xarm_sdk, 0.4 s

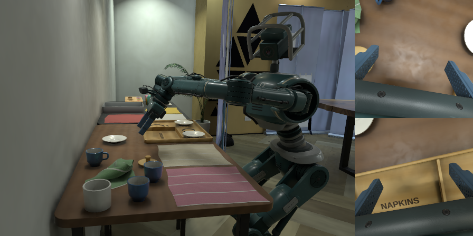R 597 -193 884, 34 -1 -94, 0 -100 1, 110. L 646 100 912, 57 2 -82, 1 -100 -1, 110. Base. Camera 701 1179 1185, -18 -96 -21, -98 18 2
right.set_servo_cartesian([596.6, -192.8, 884.3, 179.6, -20.1, 0.0])
right.set_gripper_position(850)
left.set_servo_cartesian([646.3, 100.2, 912.5, -179.0, -34.9, 0.0])
left.set_gripper_position(850)
base.move(0.0, 0.0, 0.0)

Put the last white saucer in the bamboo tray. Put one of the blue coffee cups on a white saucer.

right.set_servo_cartesian([596.5, -193.0, 884.3, 179.7, -20.1, -0.1])
left.set_servo_cartesian([646.3, 100.2, 912.4, -179.0, -34.9, 0.0])
base.move(58.3, 60.0, -0.2)
